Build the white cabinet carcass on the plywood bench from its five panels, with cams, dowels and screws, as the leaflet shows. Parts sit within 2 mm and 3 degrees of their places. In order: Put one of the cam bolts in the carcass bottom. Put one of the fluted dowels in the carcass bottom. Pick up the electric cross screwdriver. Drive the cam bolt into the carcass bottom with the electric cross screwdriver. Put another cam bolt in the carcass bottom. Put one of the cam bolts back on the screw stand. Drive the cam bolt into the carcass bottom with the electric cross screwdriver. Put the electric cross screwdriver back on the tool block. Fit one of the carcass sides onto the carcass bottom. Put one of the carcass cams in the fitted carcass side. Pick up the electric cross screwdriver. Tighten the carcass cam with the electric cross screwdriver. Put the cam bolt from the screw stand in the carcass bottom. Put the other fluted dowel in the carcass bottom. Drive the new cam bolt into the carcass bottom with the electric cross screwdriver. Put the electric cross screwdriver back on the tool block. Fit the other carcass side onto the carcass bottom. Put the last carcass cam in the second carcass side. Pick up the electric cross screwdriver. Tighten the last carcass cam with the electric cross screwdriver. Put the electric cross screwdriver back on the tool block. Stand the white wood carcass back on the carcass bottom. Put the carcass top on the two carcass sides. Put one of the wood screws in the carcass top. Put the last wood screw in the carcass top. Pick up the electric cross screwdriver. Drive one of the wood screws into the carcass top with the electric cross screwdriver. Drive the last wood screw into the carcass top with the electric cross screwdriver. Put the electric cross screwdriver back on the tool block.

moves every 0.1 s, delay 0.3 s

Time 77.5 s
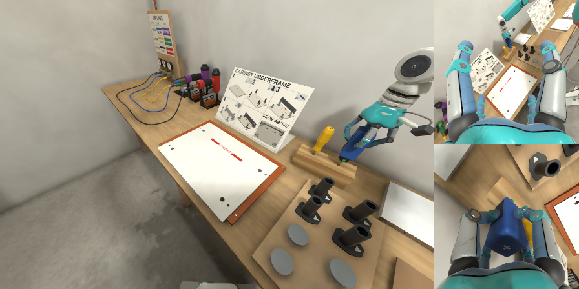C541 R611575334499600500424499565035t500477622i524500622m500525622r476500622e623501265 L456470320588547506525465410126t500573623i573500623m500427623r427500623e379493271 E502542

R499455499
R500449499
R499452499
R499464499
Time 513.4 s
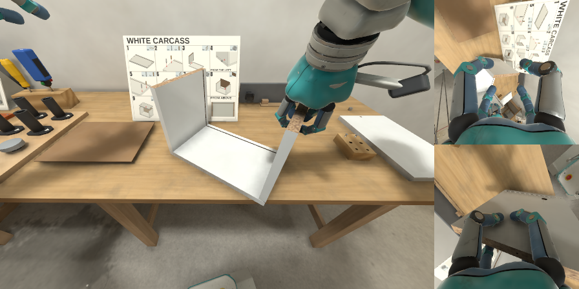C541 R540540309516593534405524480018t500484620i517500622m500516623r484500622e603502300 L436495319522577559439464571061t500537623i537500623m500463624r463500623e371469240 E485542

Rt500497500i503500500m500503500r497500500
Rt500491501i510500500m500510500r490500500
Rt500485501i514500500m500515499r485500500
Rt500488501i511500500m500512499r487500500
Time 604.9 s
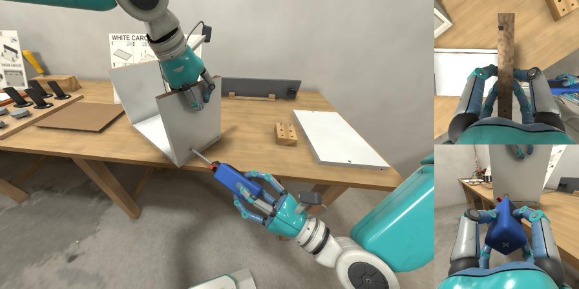C541 R515573293423496564543571556034t500476622i523500622m500524622r475500622e601525285 L491541333528590534595470502018t500515622i517500623m500483622r484500622e417485274 E485542

Ri453503455m498452451r549502451
Ri453503455m498452451r549502451
Ri453503455m498452451r549502451
Ri453503455m498452451r549502451
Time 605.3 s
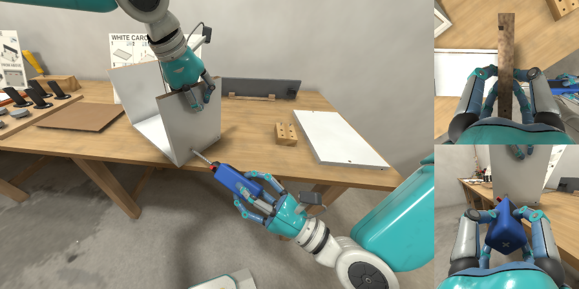C541 R515573293423497564544571556034t500476622i523500622m500524622r475500622e601524285 L491541333528590534595470502018t500515622i517500623m500483622r484500622e417485273 E485542

Ri453503455m498452451r549502451
Ri453503455m498452451r549502451
Ri453503455m498452451r549502451
Ri453503455m498452451r549502451
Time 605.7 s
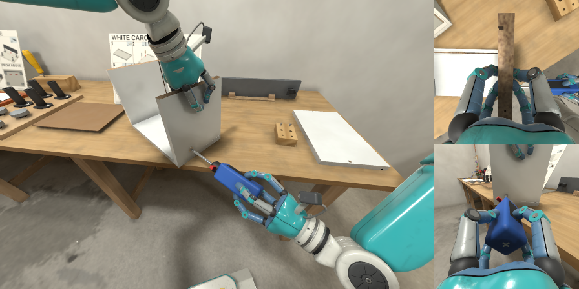C541 R515573293423497564544571556034t500476622i523500622m500524622r475500622e601524285 L491541333528590534595470502018t500515622i517500623m500483622r484500622e417485274 E485542

Ri453503455m498452451r549502451
Ri453503455m498452451r549502451
Ri453503454m498452451r549502450
Ri453503455m498452451r549502451
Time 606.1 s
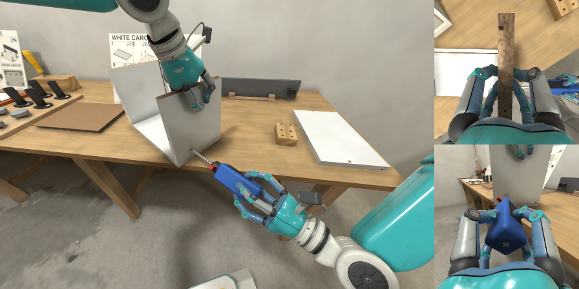C541 R515573293423497564544570556034t500476622i523500622m500524622r475500622e601524285 L491541333528590534595470502018t500515622i517500623m500483622r484500622e417485274 E485542

Ri453503455m498452451r549502451
Ri453503455m498452451r549502451
Ri453503455m498452451r549502451
R497497503i453503454m498452451r549502450
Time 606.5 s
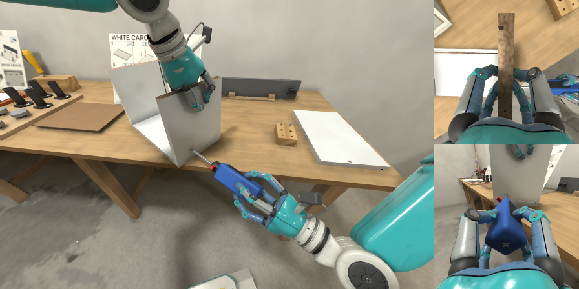C541 R515573293423497564544570556034t500476622i523500622m500524622r475500622e601524285 L491541333528590534595470502018t500515622i517500623m500483622r484500622e417485274 E485542

R500497500i453503454m498452451r549502450
R504497497i453503455m498452451r549502451
R509497493i453503455m498452451r549502451
R512497490i453503455m498452451r549502451
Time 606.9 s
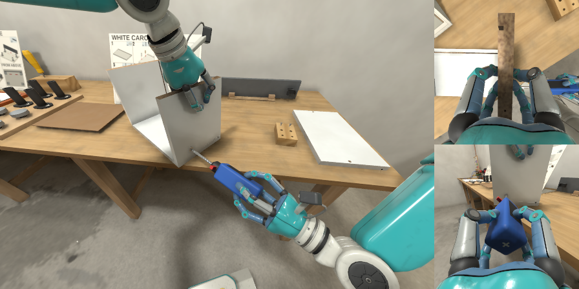C541 R515573293423496564544570556035t500476622i523500622m500524622r475500622e601524285 L491541333528590534595470502018t500515622i517500623m500483622r484500622e417485273 E485542

R512497490i453503454m498452450r549502450
R509496492i453503454m498452450r549502450
Ri453503454m498452450r549502450e501499501
Ri453503455m498452451r549502451
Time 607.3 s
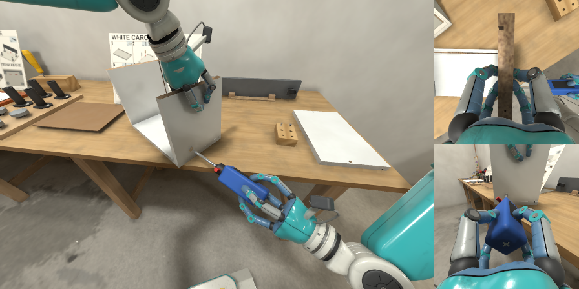C541 R519572290423496564543571556035t500476622i523500622m500524622r475500622e604524284 L491541333528590534595470502018t500515622i517500623m500483622r484500622e417485273 E485542

Ri453503455m498452451r549502451
Ri453503454m498452450r549502450
R502496500i453503454m498452450r549502450 L501510497t500475482i463500471m500535473r534500473
R507491498501500499500i453503455m498452451r549502451 L500507498t500495498i492500497m500508497r507500497
